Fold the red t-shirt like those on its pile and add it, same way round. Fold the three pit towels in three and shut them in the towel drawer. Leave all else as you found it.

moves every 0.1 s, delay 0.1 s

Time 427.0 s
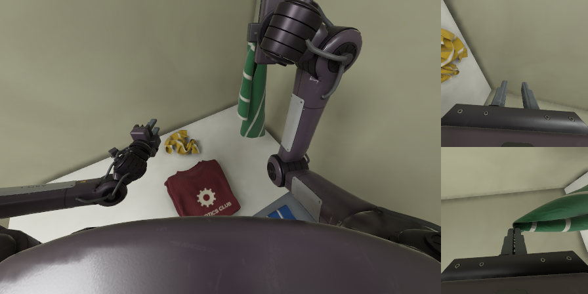C558 R525544366499531595500595469002e544600289 L435613345499526597501403526028e369561248 E500557

B470534530
B466539534
B462543538
B459545541
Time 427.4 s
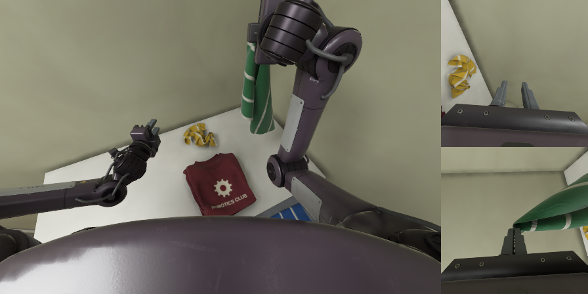C558 R526543366499531595500595469002e545600289 L435613345499526597500403526028e369561247 E500557

B457547543
B455550544
B454551545
B454551546
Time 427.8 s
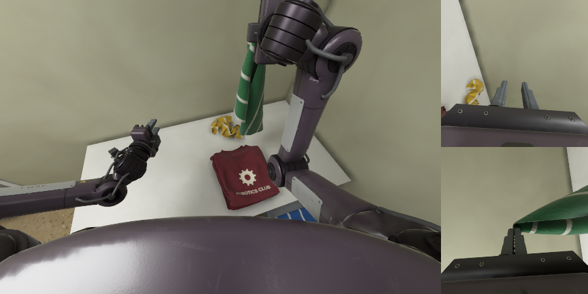C558 R526543366499531595500595469002e544600289 L435613345500526597500403526028e369561247 E500557

B454550546
B455549544
B458547542
B461544539
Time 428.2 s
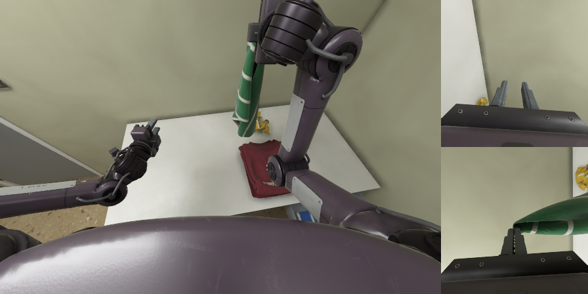C558 R526543366499531595500595469002e546600289 L436614346500526597500403526028e371561248 E500557

B464540536
B468536532
B472532528
B477526523
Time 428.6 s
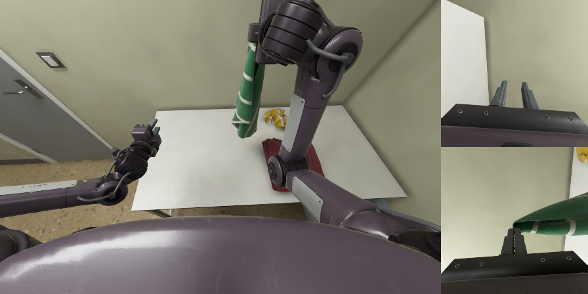C558 R526543367499531595500595469002e548600291 L436614346500526597500403526028e372561251 E500557

B483520518
B488514512
B493508507
hold
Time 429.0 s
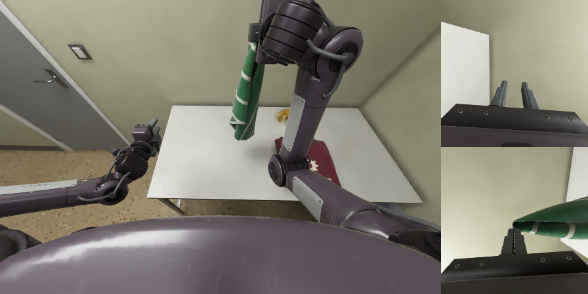C557 R527543367499531595500595469002e551600292 L436614346500526597500403526028e374561254 E500557

hold
hold
hold
hold
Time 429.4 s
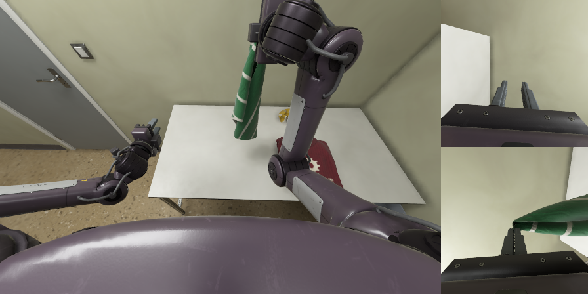C558 R526544367499531595500595469002e549600291 L436613346500526597500403526028e372561252 E500557

R499498496 L499499497
hold
hold
hold
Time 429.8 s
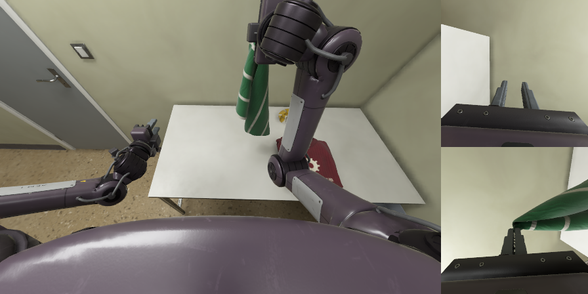C558 R526543366499531595500595469002e550600291 L436613346500526597500403526028e373561253 E500557

hold
hold
hold
hold
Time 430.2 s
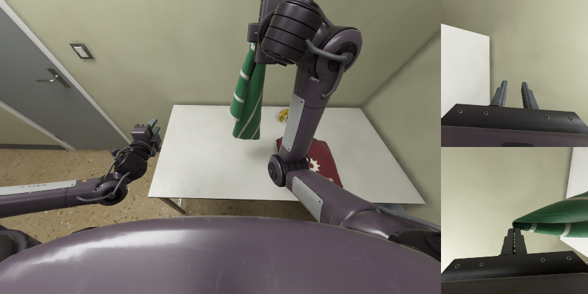C558 R526544366499531595500595469002e549600291 L436613346500526597500403526028e373561252 E500557

hold
hold
hold
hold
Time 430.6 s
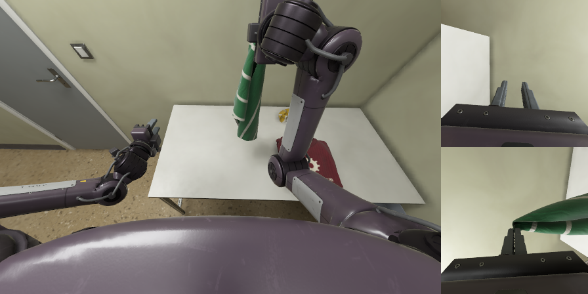C558 R526543367499531595500595469002e549600291 L436613346500526597500403526028e373561252 E500557

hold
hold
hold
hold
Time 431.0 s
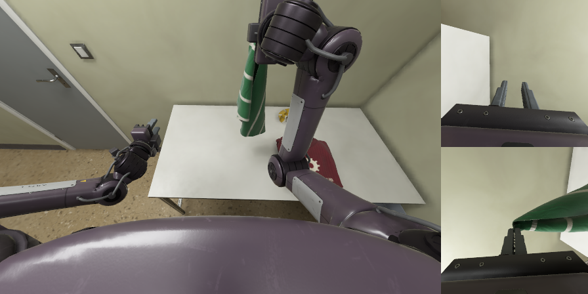C558 R526543367499531595500595469002e549600291 L436613346500526597500403526028e373561252 E500557

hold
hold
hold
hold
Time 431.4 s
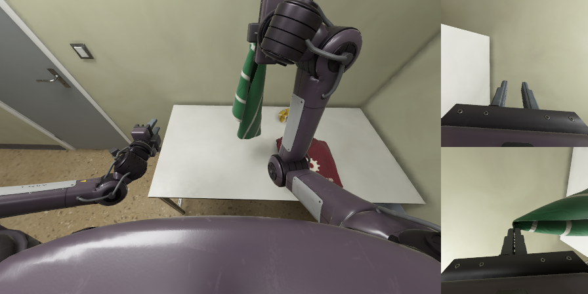C558 R526543367499531595500595469002e549600291 L436613346500526597500403526028e373561252 E500557

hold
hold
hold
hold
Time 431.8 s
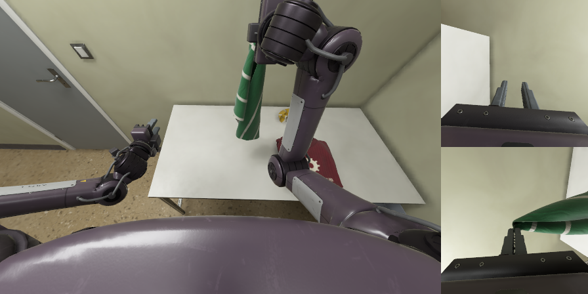C558 R526543367499531595500595469002e549600291 L436613346500526597500403526028e373561252 E500557

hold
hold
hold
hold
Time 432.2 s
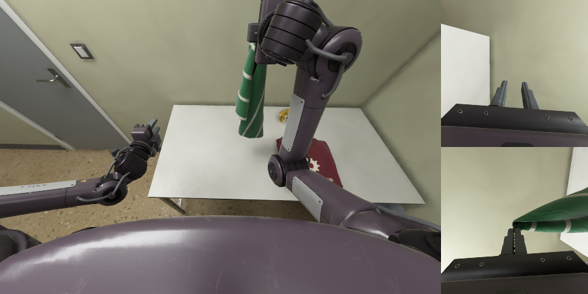C558 R526543367499531595500595469002e549600291 L436613346500526597500403526028e373561252 E500557

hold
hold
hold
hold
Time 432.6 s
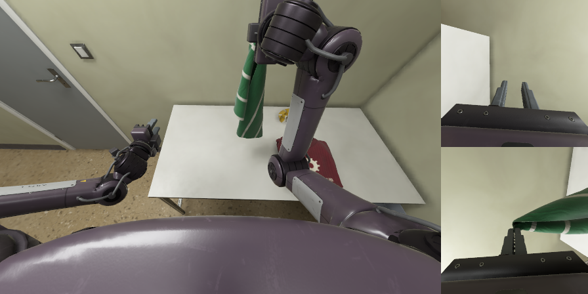C558 R526543367499531595500595469002e549600291 L436613346500526597500403526028e373561252 E500557

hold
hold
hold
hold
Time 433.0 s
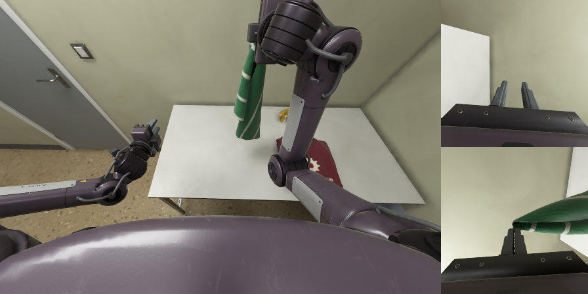C558 R526543367499531595500595469002e549600291 L436613346500526597500403526028e373561252 E500557

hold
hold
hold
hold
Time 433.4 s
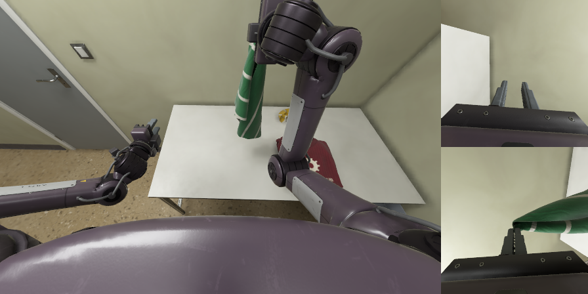C558 R526543367499531595500595469002e549600291 L436613346500526597500403526028e373561252 E500557

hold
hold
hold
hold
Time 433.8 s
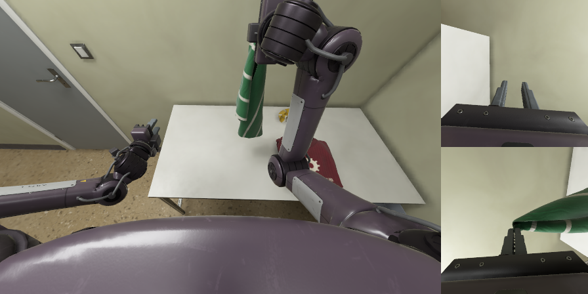C558 R526543367499531595500595469002e549600291 L436613346500526597500403526028e373561252 E500557

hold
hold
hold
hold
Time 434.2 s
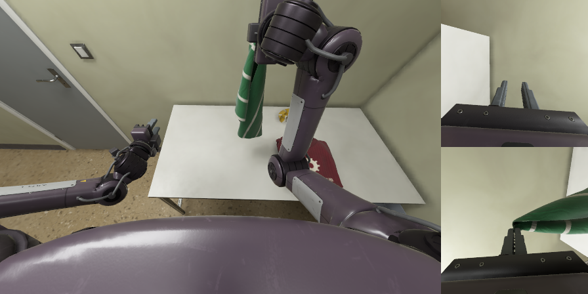C558 R526543367499531595500595469002e549600291 L436613346500526597500403526028e373561252 E500557

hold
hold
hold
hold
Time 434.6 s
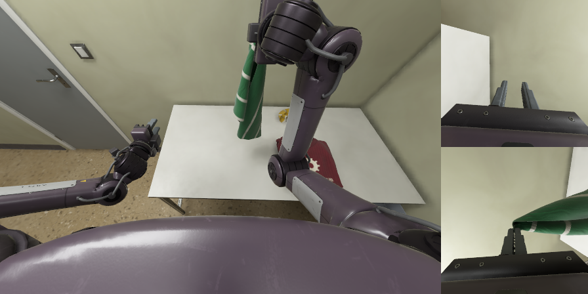C558 R526543367499531595500595469002e549600291 L436613346500526597500403526028e373561252 E500557

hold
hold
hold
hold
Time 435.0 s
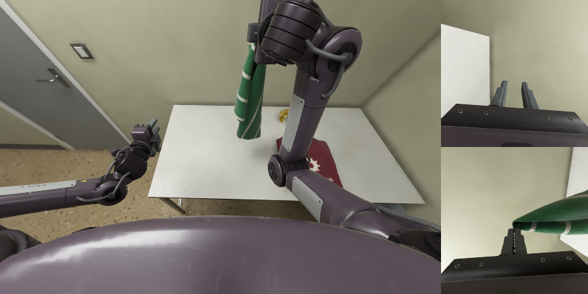C558 R526543367499531595500595469002e549600291 L436613346500526597500403526028e373561252 E500557

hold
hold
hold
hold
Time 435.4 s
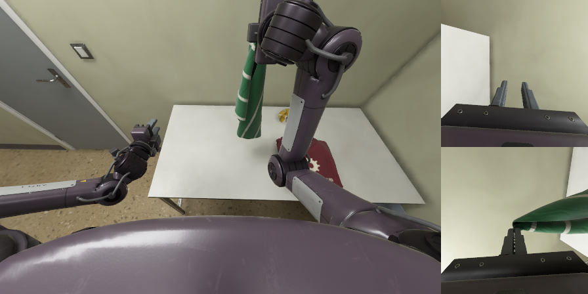C558 R526543367499531595500595469002e549600291 L436613346500526597500403526028e373561252 E500557

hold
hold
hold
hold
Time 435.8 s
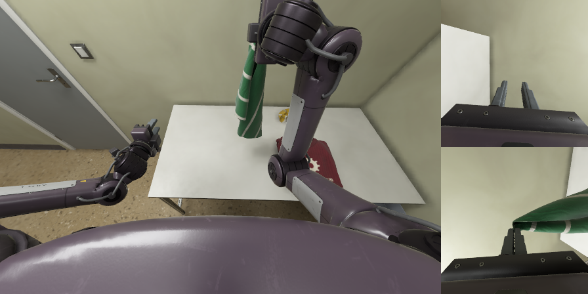C558 R526543367499531595500595469002e549600291 L436613346500526597500403526028e373561252 E500557

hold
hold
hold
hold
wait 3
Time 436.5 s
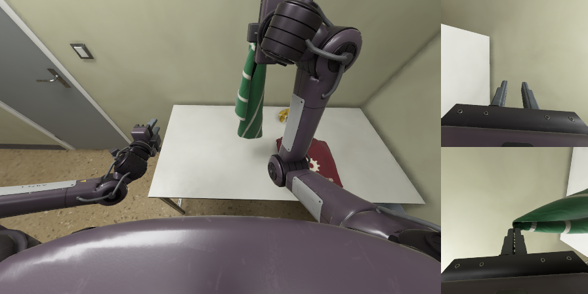C558 R526543367499531595500595469002e549600291 L436613346500526597500403526028e373561252 E500557

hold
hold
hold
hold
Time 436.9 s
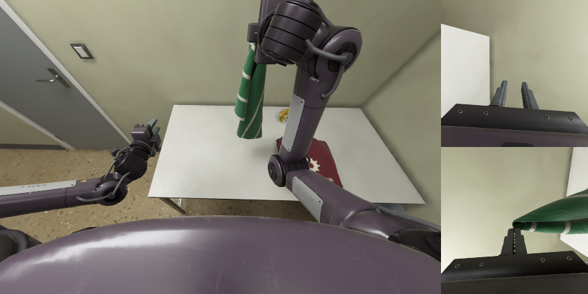C558 R526543367499531595500595469002e549600291 L436613346500526597500403526028e373561252 E500557

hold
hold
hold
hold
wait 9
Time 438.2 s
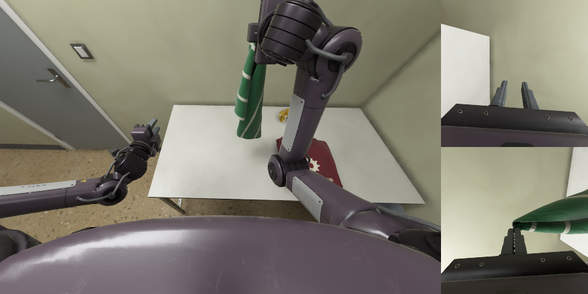C558 R526543367499531595500595469002e549600291 L436613346500526597500403526028e373561252 E500557

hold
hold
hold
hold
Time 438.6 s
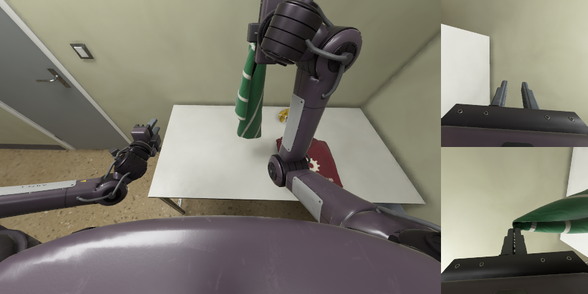C558 R526543367499531595500595469002e549600291 L436613346500526597500403526028e373561252 E500557

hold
R501501503502501500500 L510502501501499494500
R501505507503503500500 L519504503501498489500
R503507510503504499500 L523505505501498487500
R503508510503503500500 L523505506501498487500
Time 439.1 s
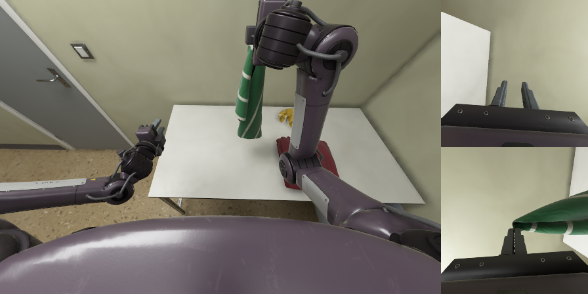C558 R526545370503528596500596472002e563597294 L442615348501525597486404524028e376565259 E500557

R501506509503503500500 L521506505501497487500
R501506508503503500500 L521505503502497486500
R500506507503503500500 L520505503502497486500
R501507508503503499500 L520505504501498487500e516513520
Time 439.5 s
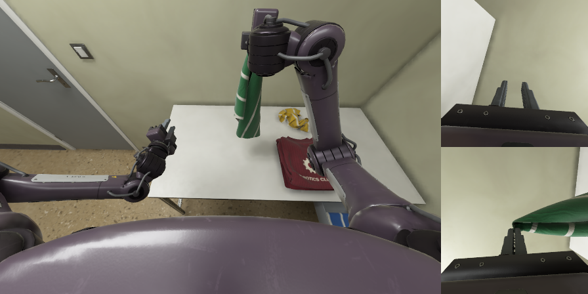C558 R525549374508523597498597477002e579588296 L450618350502522597465409521028e382572268 E500557

R501507509503503499500 L521505505501498487500
R502507509503503500500 L521505505501498487503
R502506509503503500500 L521505504501498487500
R501506508503503500500 L521505504501497487500
